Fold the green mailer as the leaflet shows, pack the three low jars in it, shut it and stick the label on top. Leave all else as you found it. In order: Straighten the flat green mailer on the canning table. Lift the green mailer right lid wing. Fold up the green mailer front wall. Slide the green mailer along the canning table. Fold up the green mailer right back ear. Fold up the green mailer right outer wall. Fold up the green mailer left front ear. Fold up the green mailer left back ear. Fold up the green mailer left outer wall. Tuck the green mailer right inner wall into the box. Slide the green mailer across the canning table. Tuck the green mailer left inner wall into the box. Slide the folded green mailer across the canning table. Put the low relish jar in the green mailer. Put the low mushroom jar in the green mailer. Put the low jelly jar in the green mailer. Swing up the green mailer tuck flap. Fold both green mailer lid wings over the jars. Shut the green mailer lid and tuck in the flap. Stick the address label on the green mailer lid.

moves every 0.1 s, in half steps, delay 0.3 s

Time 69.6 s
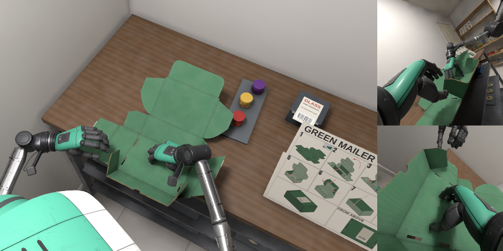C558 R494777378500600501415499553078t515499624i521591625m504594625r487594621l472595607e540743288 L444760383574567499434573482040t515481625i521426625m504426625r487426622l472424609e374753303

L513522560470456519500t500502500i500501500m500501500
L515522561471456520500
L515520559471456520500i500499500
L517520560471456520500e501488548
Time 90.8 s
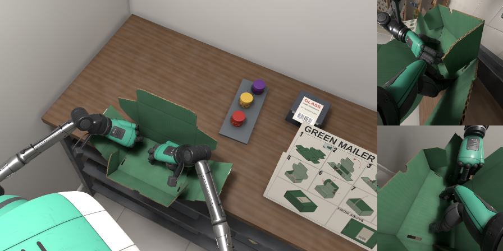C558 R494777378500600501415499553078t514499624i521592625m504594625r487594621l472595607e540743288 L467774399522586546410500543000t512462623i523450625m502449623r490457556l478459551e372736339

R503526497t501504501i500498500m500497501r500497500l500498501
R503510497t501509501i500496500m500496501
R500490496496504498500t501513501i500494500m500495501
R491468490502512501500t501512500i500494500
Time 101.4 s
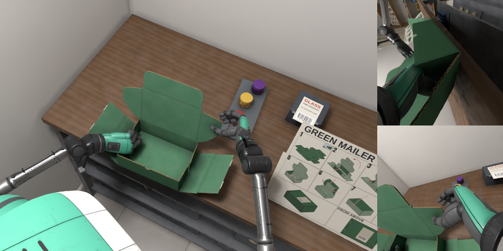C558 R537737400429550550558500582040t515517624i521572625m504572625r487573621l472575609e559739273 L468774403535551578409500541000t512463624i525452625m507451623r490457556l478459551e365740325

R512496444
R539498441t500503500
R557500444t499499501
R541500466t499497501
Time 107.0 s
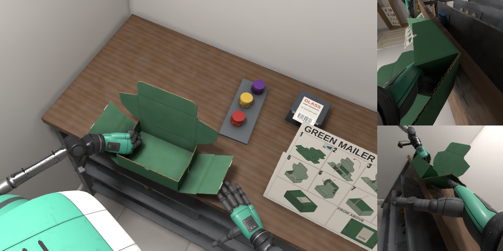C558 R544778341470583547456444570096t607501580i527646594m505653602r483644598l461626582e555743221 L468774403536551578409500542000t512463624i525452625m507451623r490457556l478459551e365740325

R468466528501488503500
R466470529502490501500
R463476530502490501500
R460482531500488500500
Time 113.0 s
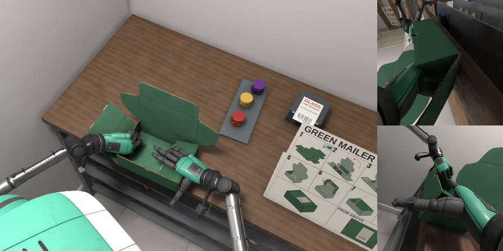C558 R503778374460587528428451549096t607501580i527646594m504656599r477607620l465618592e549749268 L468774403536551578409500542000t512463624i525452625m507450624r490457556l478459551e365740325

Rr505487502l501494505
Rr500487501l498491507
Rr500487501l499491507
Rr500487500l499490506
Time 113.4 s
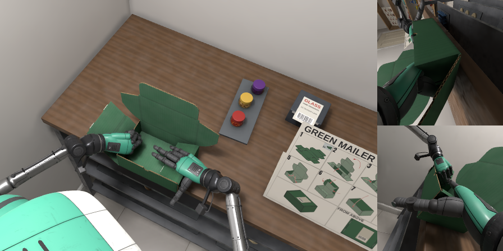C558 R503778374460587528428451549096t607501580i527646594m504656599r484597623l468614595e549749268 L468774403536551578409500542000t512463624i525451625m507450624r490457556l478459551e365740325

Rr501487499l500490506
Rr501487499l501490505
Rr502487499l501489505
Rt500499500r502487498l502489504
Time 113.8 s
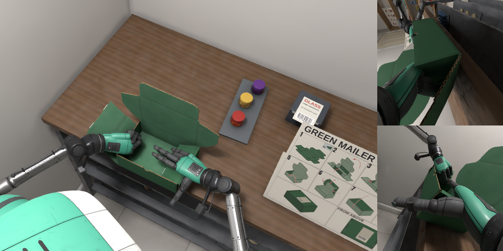C558 R503778374460587528428451549096t607501580i527646594m504656599r483585624l466602603e549749268 L468774403537551578409500542000t512463624i525451625m507450624r490457556l478459551e365740325

Rt500501500r503487498l502489504
Rr503488498l503489503
Rt500502501r503488497l503489502
Rt500504502r503491497l501499500
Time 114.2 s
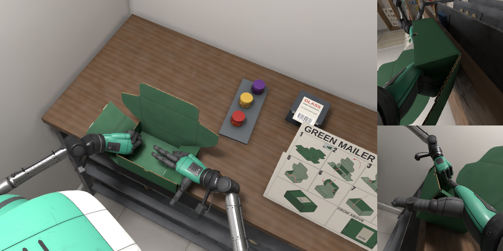C558 R502778374460587528428451549096t607500579i527646594m504656599r484577623l468589609e549749268 L468774403537551578410500543000t512462624i525451625m507450624r490457556l478459551e365740325

Rr501492500l501501500
Rt499502501r500488496l504489501
Rt499499500l504489501
Rt499498499l504490501
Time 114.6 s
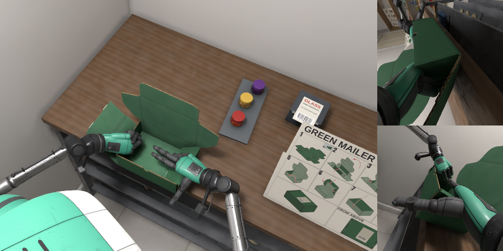C558 R502778374460587528428451549096t607503580i527646594m504656599r487571622l470581611e549749268 L468774403537551577410501543000t512462624i525451625m507450624r490457556l478459551e365740325

Rt500498499r501492497l504490500
Rt501498499l505490500
hold
Rt501499500r501494497l504496500
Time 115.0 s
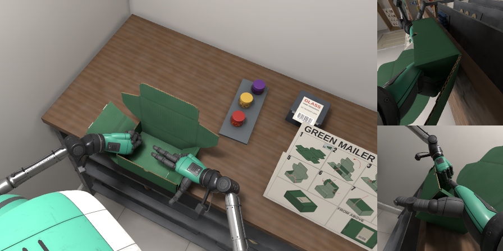C558 R502778374460587527428451549096t606503581i527646594m504656599r486566621l473572612e549749268 L468774403537551577410501543000t512462624i525451625m507450624r490457556l478459551e365740325

Rt500499500r501493497
hold
hold
Rr501494498l500499500
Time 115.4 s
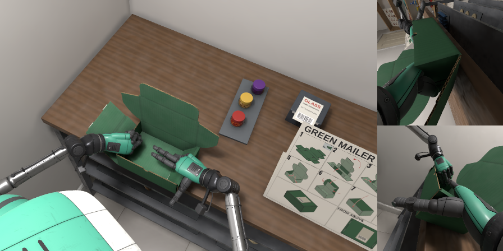C558 R502778374460587528428451549096t607501580i527646594m504656599r487563620l474566612e549749268 L468774403537551577410501543000t512462624i525451625m507450624r490457556l478459551e365740325

Rr501494497
Rr501490495l496504500
Rr501490495l497502500
Rl498492499
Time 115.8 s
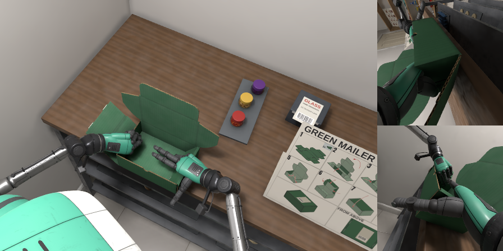C558 R503778374460587528428451549096t607500580i527646594m504656599r487558619l474561612e549749268 L468774403537551577410501543000t512462624i525451625m507450624r490457556l478459551e365740325

Rl499492499
Rl498495499
Rr501496497
Rr501495497l496503501
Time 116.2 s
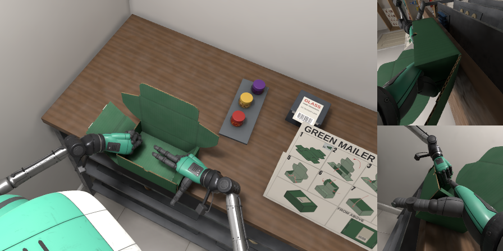C558 R503778374460587528428451549096t607500580i527646594m504656599r488550615l471555612e549749268 L468774403537551577410500543000t512462624i525451625m507450624r490457556l478459551e365740325

Rr501495497
Rr500494496
Rr500495496
hold
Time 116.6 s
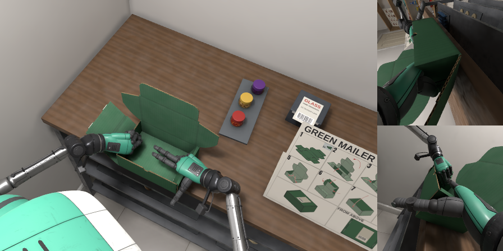C558 R503778374460587528428451549096t607500580i527646594m504656599r489547613l470551611e549749268 L468774403537551577410500543000t512462624i525451625m507450624r490457556l478459551e365740325

hold
Rr502491492l496503500
Rl497504500
Rr501491492l501497499
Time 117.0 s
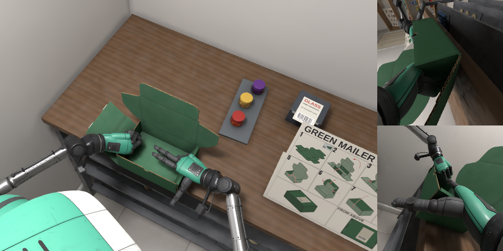C558 R503778374460587528428451549096t607500580i527646594m504656599r488544611l467554612e549749268 L468774403537551578410500543000t512462624i525451625m507450624r490457556l478459551e365740325

Rr500492492l502498500
Rr500492492
Rr500493492l500501500
hold
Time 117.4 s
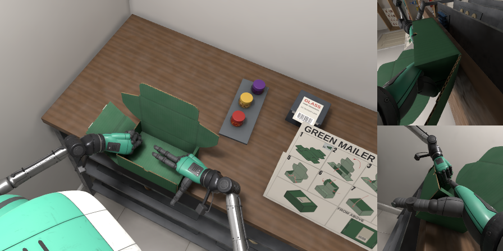C558 R503778374460587528428451549096t607500580i527646594m504656599r490537605l466553611e549749268 L468774403537551578410500543000t512462624i525451625m507450624r490457556l478459551e365740325

Rl497502500
Rl495502500
hold
hold
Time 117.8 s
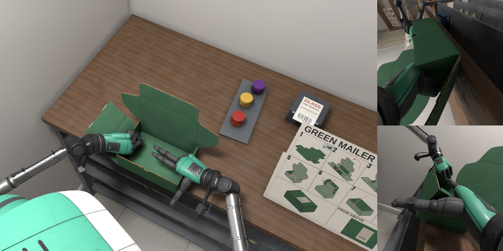C558 R503778374459587528428451549096t607500580i527646594m504656599r490533601l469549611e549749268 L468774403537551577410501543000t512462624i525451625m507450624r490457556l478459551e365740325

R504502500494502493500
R507504499490502487500
R508506497488500484500
R508506497488500484500
R508508497488500484500
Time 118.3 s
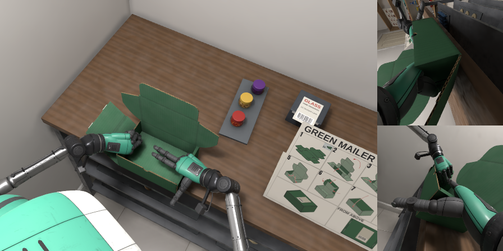C558 R503778373464590525426456551096t607500580i527646594m504656599r490533601l469550611e550748268 L468774403537551577410501543000t512462624i525451625m507450624r490457556l478459551e365740325

R510508498488500484500
R511508496486500483500
R511510494486502483500
R514512493486502483500
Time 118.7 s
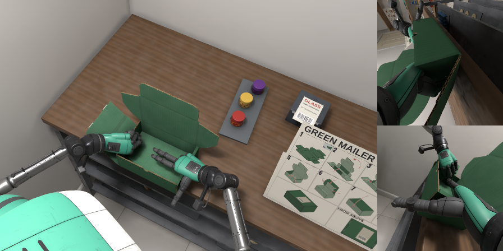C558 R504779372473594519422467554096t607500580i527646594m504656599r490535602l469550611e552746270 L468774403537551577410501543000t512462624i525451625m507450624r490457556l478459551e365740325

R514514493488502484500t501501500
R513516495489502486500t501502499
R513518495490504489500t501503499
R512522497t501504499
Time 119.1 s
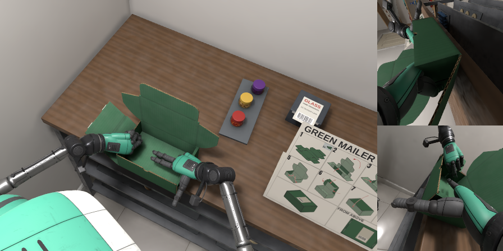C558 R506780371486599510418483555096t607499580i527646594m504656599r490539605l469550611e554743274 L468774403537551577410501543000t512462624i525451625m507449624r490457556l478459551e365740325

R512524499496504498500t501505499
R509526500500506504500
R505528502503506508500
R505530504504506511500
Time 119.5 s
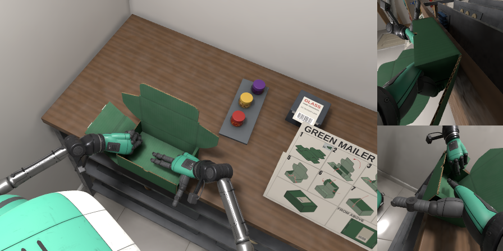C558 R506780371490599508417488555096t608501577i527646594m504656599r489540605l469550611e554742276 L468774403537551577410501543000t512462624i525451625m507449624r490457556l478459551e365740325

R503528503504506511500
hold
R506526501497504503500t497496505l502500500
Rt494499509
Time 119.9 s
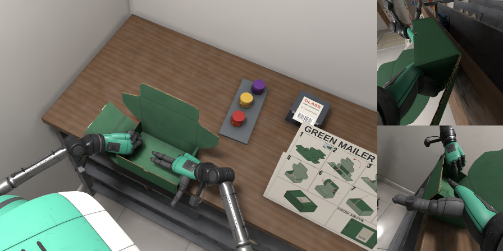C558 R505780372482598513419478554096t609504577i527646594m504656599r490536603l465550611e553744273 L468774403537551577410501543000t512462624i525451625m507449624r490457556l478459551e365740325

Rt493500511
Rt494501508l502500500
R509530500494504499500t498503503
R510534498491504496500t503505496l502498499
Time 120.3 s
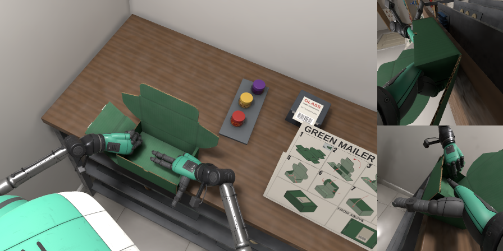C558 R505780372482597514419477554096t604501584i527646594m504656599r490536603l467550611e553744273 L468774403537551577410501543000t512462624i525451625m507449624r490457556l478459551e365740325

R512536497490506493500
R512538497488506493500
R511538496
Rt503495496l509493497
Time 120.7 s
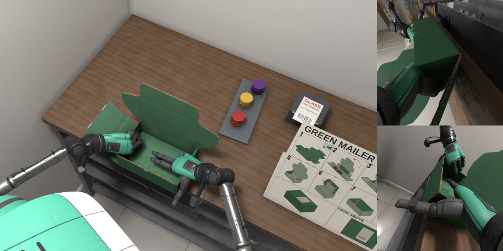C558 R506781372485598513418480554096t605503583i527646594m504656599r490538604l469549610e553744274 L468774403537551577410501543000t512462624i525451625m507449624r490457556l478459551e365740325

Rt502492494
Rt502491493l507495497
R508536497t502497495l503499498
R504530500493506506500t501502499l503500499
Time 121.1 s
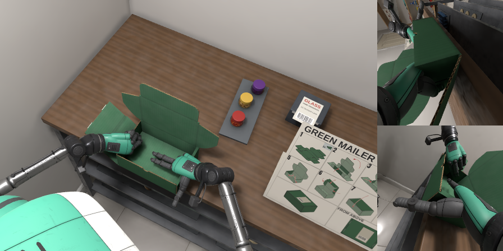C558 R506781371487598513418482554096t606497579i527646594m504656599r490539604l475544608e553743274 L468774403537551577410501543000t512462624i525451625m507449624r490457556l478459551e365740325

R501524503499506513500t501502500l503498498
R498520504503506517500
R496514505505504519500
R496510505505504519500l502498498
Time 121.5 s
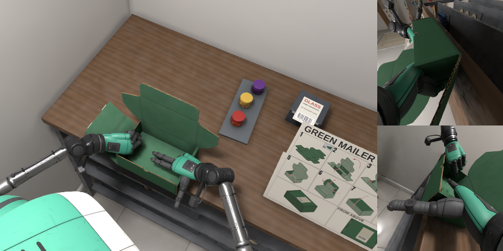C558 R506781372485598514418480554096t608494575i527646594m504656599r490537604l478542606e553744274 L468774403537551577410501543000t512462624i525451625m507449624r490457556l478459551e365740325

R493506506506504520500t499499502
R492502508508504521500t498499503r500497496l502499498
R492500508508504521500t497499503r500498498l502499498
R495500507t498498502r500498498l502498498
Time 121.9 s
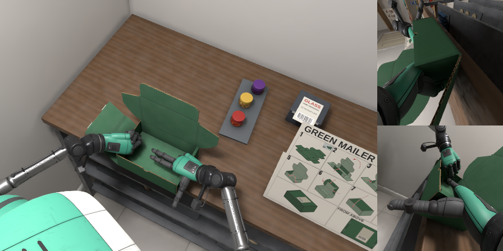C558 R504780373474594520421467552096t608494575i527646594m504656599r490532599l479539604e552746271 L468774403537551577410501543000t512462624i525451625m507449624r490457556l478459551e365740325

Rt500499500l503498497
Rt501500499
Rt502501497l502498497
R499504502499500502500t504502495r501501497l500505501
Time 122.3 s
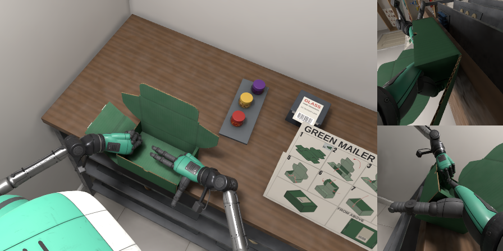C558 R502778374465590525426457551096t605492578i527646594m504656599r490529597l480537601e550748269 L468774403537551578410501543000t512462624i525451625m507449624r490457556l478459551e365740325

Rt503502495r502496493l503498497
Rt502502497r502496493l503497496
Rt501501498r501495491l504495495
Rt500501500r501495491l503497496
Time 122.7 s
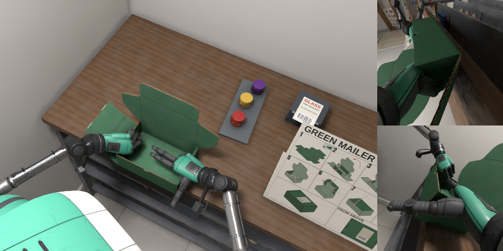C558 R502778374464590525426456551096t609494573i527646594m504656599r491529594l479538600e549748269 L468774403537551578410500543000t512462624i525451625m507449624r490457556l478459551e365740325

Rt500501500r501495491l503498496
hold
Rl503499497
Rl502499496
Rt501500500
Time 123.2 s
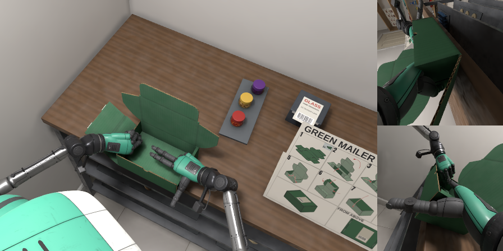C558 R502778374464590525426456551096t610494571i527646594m504656599r492528593l481532594e549749269 L468774403537551578410500543000t512462624i525451625m507449624r490457556l478459551e365740325

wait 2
R504506500494502493500t498499503l503498496
R508508497489502486500t495497507
R511508496486502483500t493496509l503499496
R513510495484502482500t496498506l503499495
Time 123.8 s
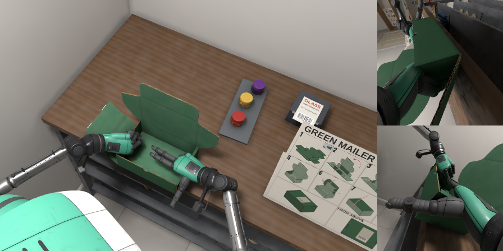C558 R502778374464590525426456551096t610494571i527646594m504656599r492528592l481532591e549749269 L468774403537551578410501543000t512462624i525451625m507449624r490457556l478459551e365740325

R515510496485502480500t502502498l504498495
R518510495483504479500t508506489l503497495
R519512495483504479500
R522514494481506479500t504503494
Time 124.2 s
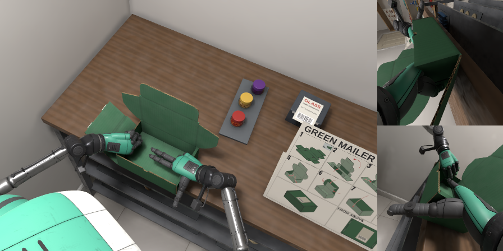C558 R503779372474595518421469553096t603488579i527646594m504656599r491532595l481533590e552746272 L468774402537551577410501543000t512462624i525451625m507449624r490457556l478459551e365740325

R526516496479508478500t501502500
R528518497479512478500t500502502r502488487
R527520499481512479500t504505494r502488487
R526520501484514482500
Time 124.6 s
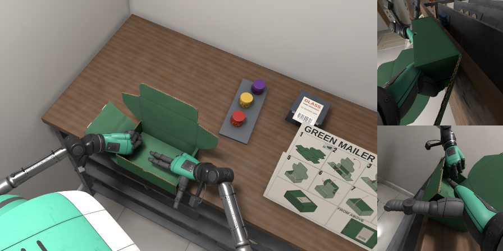C558 R504780371484598512417480552096t610491570i527646594m504656599r491535596l481534591e553744274 L468774402538551577410501543000t512462624i525450626m507449624r490457556l478459551e365740325

R525524502t503503495r502486486
R524528504491516491500
R522530505493516497500
R519532506496518500500
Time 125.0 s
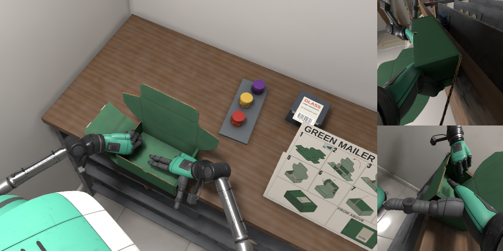C558 R505780370492600506414490551096t612492566i527646594m504656599r490537598l481536593e553742277 L468774402538551577410501543000t512461624i525450626m507449624r490457556l478459551e365740325

R518534508498516504500
R516538507498516504500
R516538507497514501500
hold
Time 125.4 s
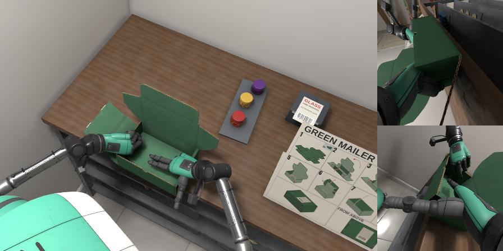C558 R504780370488599508415485551096t613492564i527646594m504656599r490536597l481535592e553743276 L468774402538551577410501543000t512461624i525450626m507449624r490457556l478459551e366740325

hold
R520538504
R517536505495512496500
R514532508501512503500
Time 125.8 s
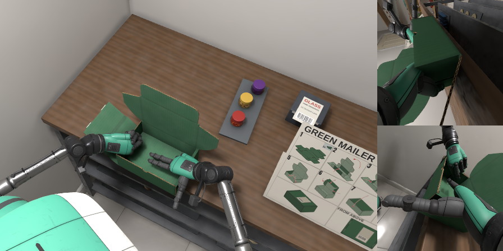C558 R504780371484598510416481552096t614493563i527646594m504656599r491534597l481534591e553743275 L468774402538551578410501543000t512461624i525450626m507449624r490457556l478459551e366740326

R510526511504512511500
R508522512506512511500
R505518513508510512500t498501505
R502514514509508515500
R500508515511508516500t498501505
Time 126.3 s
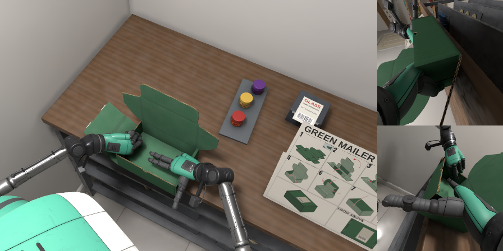C558 R503780371480597513418476552096t614493562i527646594m504656599r491533596l481533590e552744274 L468774402538551577410501543000t512461624i525450626m507449624r490457556l478459551e365740325

R498506514511508516500
R496504514509506515500t499502504r501495492
R498504510t498500505
hold
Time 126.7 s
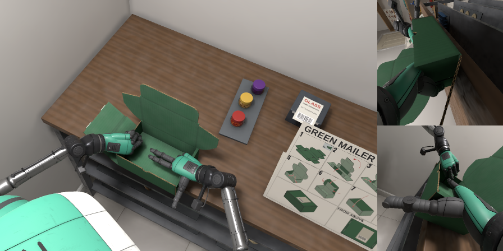C558 R502779373468592521423462551096t612492565i527646594m504656599r492528593l482530587e550748270 L468774402537551578410501543000t512462624i525450625m507449624r490457556l478459551e365740325

Rt497498506
Rt496498507
Rt495497507r499500496l502501498
Rt495496505r499499495l502500497
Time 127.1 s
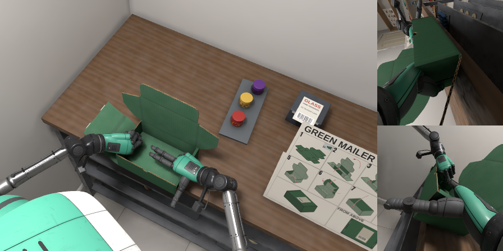C558 R501778374464590525426456550096t611492569i527646594m504656599r492527591l482529585e549749270 L468774402537551578410501543000t512462624i525451625m507449624r490457556l478459551e365740325

Rt496497504l502500497
Rt497500505r500498494l502500496
Rt498500504
Rr500498493l502499496
